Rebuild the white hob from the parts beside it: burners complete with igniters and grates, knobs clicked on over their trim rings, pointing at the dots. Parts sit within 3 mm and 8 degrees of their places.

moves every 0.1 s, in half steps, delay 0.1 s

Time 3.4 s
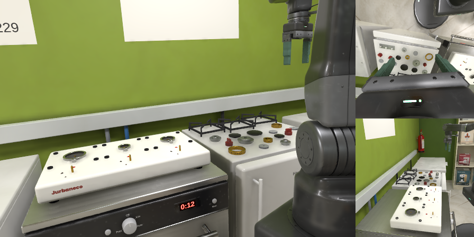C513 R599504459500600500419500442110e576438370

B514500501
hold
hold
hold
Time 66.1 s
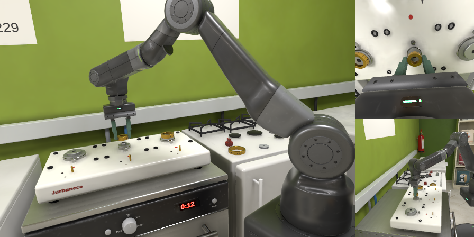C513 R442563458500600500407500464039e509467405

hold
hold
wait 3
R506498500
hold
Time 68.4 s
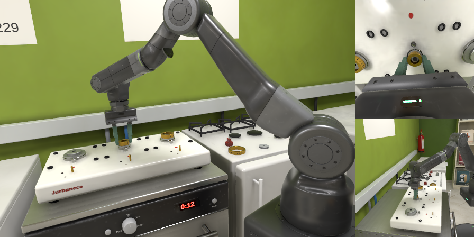C513 R442568458499600500407500464039e508468405

hold
hold
hold
R502500499500500500515
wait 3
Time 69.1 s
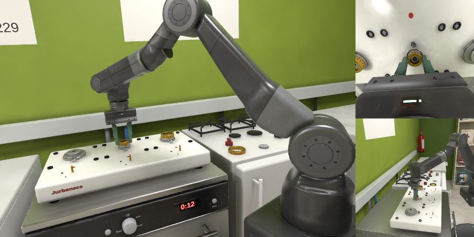C513 R442568458500600500407500464054e507468405

hold
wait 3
R504474501
R513450500
R543434504
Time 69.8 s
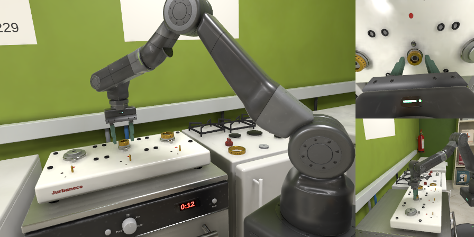C513 R443563458499600500407500464054e509466405

R576438510500500500532
R603454517
R618478519
R625496519
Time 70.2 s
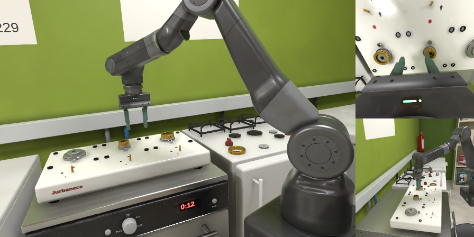C513 R463554461499600500407499464064e524456403

R627504518
R624512517
R624516517
R622520517
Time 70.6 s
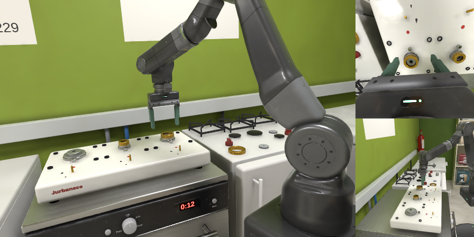C513 R489556465499600500407499464086e538449402

R622524517
R622528517
R622532517
R620534516
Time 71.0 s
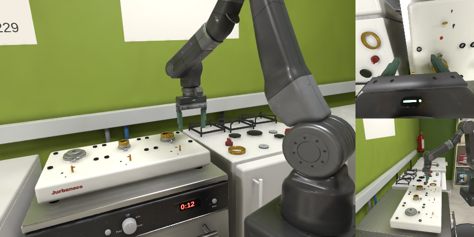C513 R515562468499600500407499464086e548446403

R618538517
R616542517
R613546516
R602548513
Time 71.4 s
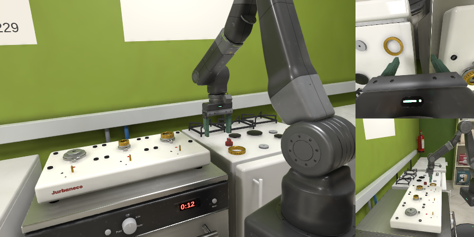C513 R540571472499600500407499464086e554447408

R587550511
R559544509
R533534505
R513518500
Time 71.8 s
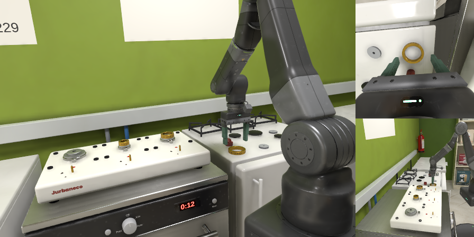C513 R553581474499600500407499464086e557449416

R504506499499500498500
hold
hold
hold
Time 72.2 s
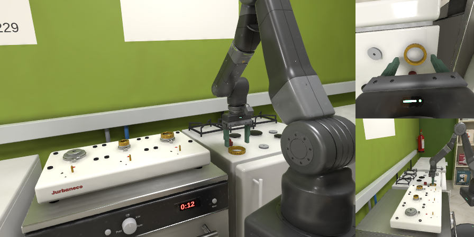C513 R554582474500600500407500464086e557450417

hold
R499500496
R497500497
hold
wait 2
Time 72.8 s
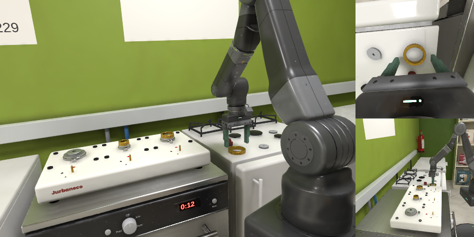C513 R553582474500600500407500464086e557450417

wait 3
R501514498
R501528498
R499532498
R499526498
R499514498
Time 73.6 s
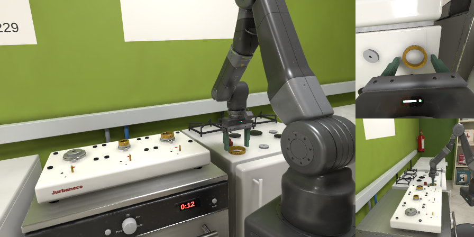C513 R553587474500600500407500464086e555453422

R501504498
hold
R501498498502502499460
R499498498500502500460
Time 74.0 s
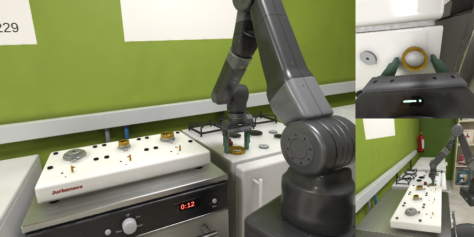C513 R553589474500600500407500464086e555453422

R499498498500500500460
hold
hold
hold
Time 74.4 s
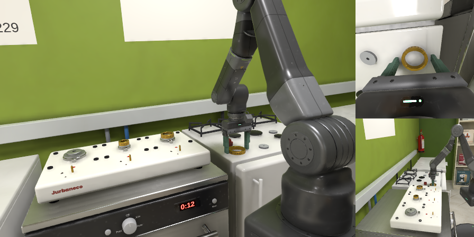C513 R553588474500600500407500464086e555453422

R500500500500500500460
R500500500500500500490
R501500498500500500490
R501500498500500500490
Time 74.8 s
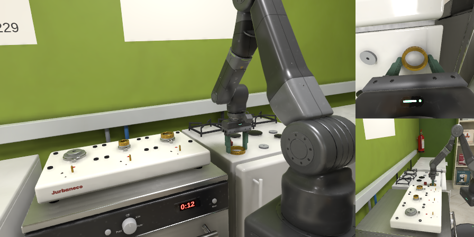C513 R553589474500600500407500464069e555453422

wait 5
R495472497
R484442494
R455420489
R423414481
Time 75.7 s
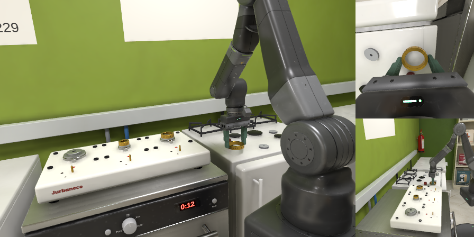C513 R549579473500600500407500464069e556449414

R399424476
R385440472
R376456471
R372464472
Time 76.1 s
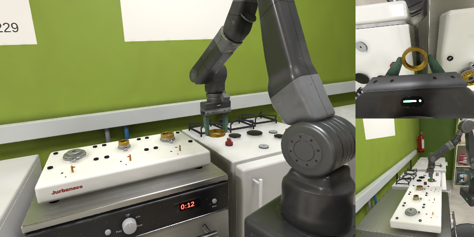C513 R525565468501600500407501464069e551445403

R370472472
R370478470
R370482470
R370484470
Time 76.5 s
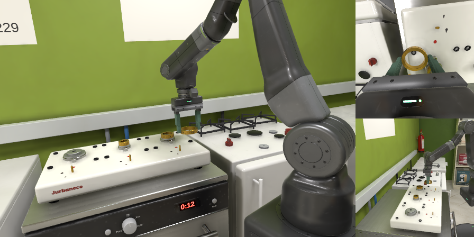C513 R498560462501600500407501464069e541448400

R368488471
R367492469
R367494469
R370496470
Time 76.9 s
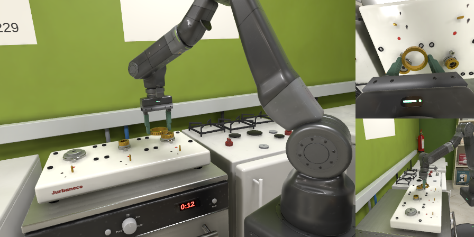C513 R470558456501600500407501464069e527453400

R370498470
R370500470
R370502470
R370502472
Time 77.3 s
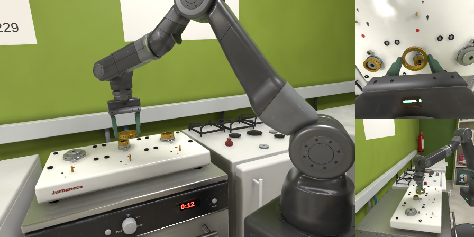C513 R441558450501600500407501464069e510464400

R370504472
R372508472
R379512474
R392512476
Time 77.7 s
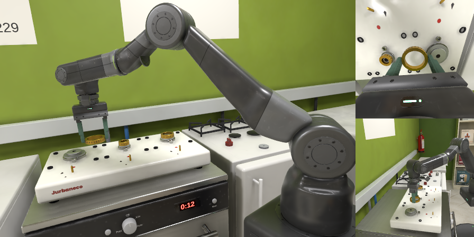C513 R414560445501600500407501464069e492481399

R421512482
R452512487
R479506494
hold
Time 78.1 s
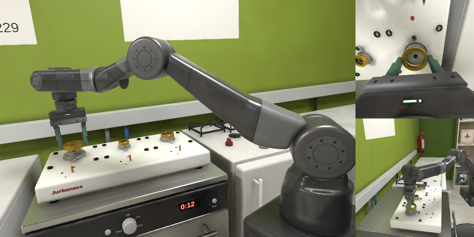C513 R401563442500600500407500464069e483494399

hold
R502496501
hold
hold
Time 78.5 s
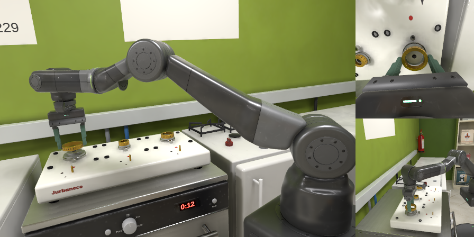C513 R401562442500600500407500464069e483495399

hold
hold
R504496501
hold
R504496501
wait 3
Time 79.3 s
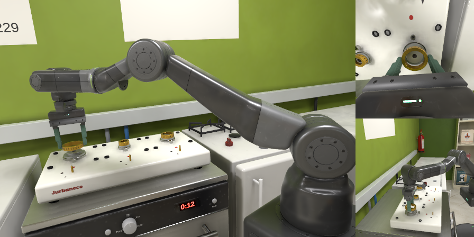C513 R401562442500600500407500464069e483494399

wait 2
R504506499
R504516499501500502500
R504518499
R504512501
R504506501
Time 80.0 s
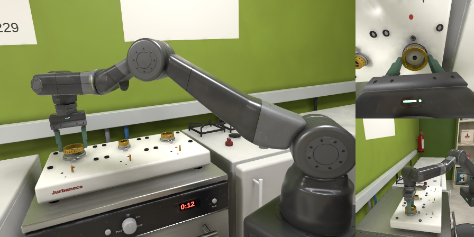C513 R402566442499600500407500464069e483494399

hold
hold
hold
R502502499
R502504499
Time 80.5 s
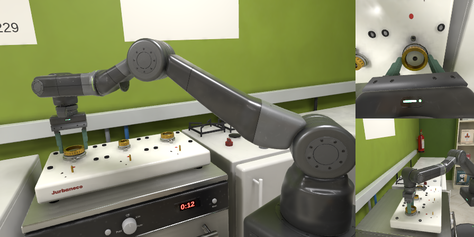C513 R402566442500600500407500464069e483494399

R502504499
hold
hold
R504498499500500500515
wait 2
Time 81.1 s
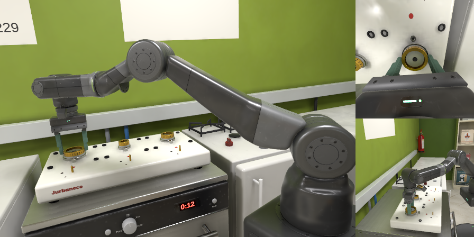C513 R402567442500600500407500464069e483495399

hold
hold
hold
R502498499
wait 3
R504472501
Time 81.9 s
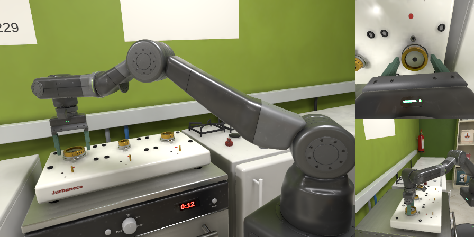C513 R402568442500600500407500464084e483495399

R514446504
R541426519
R573426534500500500492
R599442550
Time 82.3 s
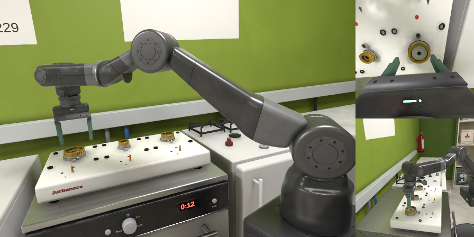C513 R409555446500600500407500464084e490485400

R613466556
R620484560
R622492559
R622500559
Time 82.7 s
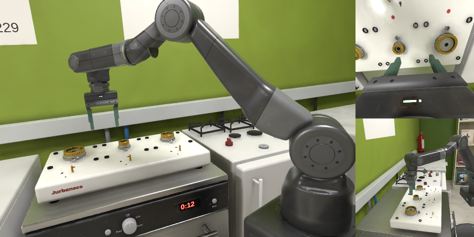C513 R434550458499600500407499464076e506469404

R620506560
R620512560
R620514560
R620516560
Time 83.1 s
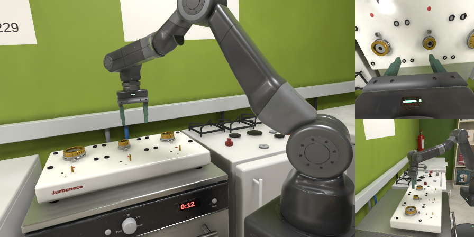C513 R459553471499600500407499464076e520460409

R620518558
R618520558
R618522558
R618524558
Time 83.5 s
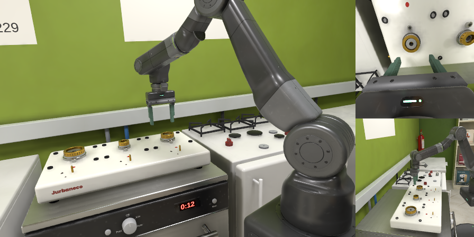C513 R485557483499600500407499464076e531457414

R618526558
R618526558
R618528558
R617530556
